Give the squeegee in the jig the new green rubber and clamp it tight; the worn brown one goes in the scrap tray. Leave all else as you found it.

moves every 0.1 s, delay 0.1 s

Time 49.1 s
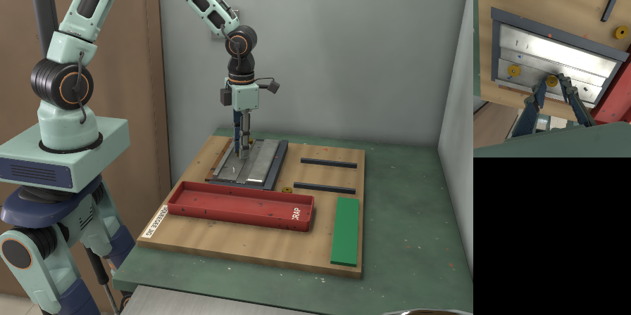C526 R503640550500600500531500405026e438513563

hold
hold
R500500500499496500500
R500500500499475500500
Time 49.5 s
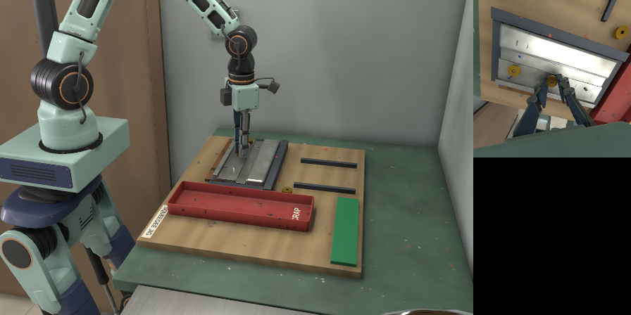C526 R503640551500600500531500405023e438513563

R500500500500452500500
R500500500500442500500
R500500500500441499500
R500500500500441499500
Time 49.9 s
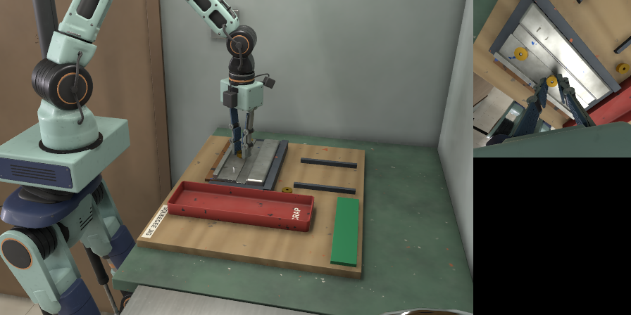C526 R503640550500600500578500438023e438512558

R500500500500441500500
R500500500500440500500e502498489
R500500500500441500500
R500500500500441500500
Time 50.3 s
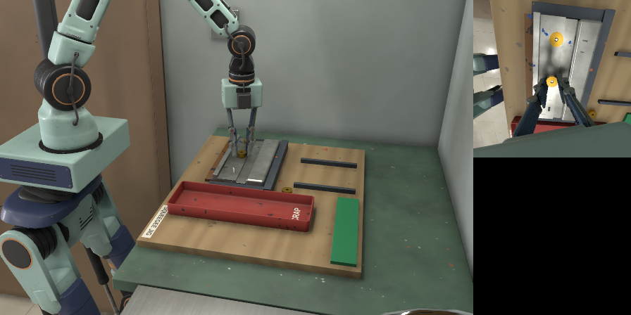C526 R504640550500600500597500523023e439510552

R500500500500441500500
R500500500500441500500
R500500500500441500500
R500500500500441500490
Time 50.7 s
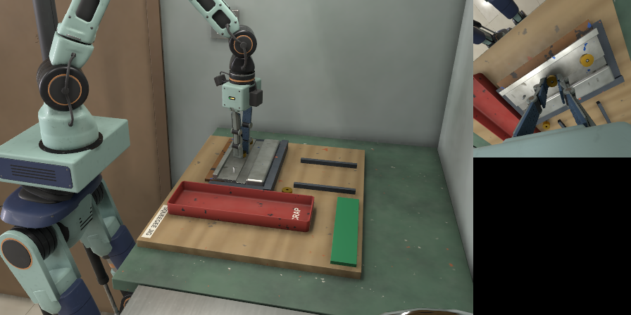C526 R504640550500600500543500590023e440510546

R500500500500440500500
R500500500501441500500
R500500500501441500500
R500500500500440499500
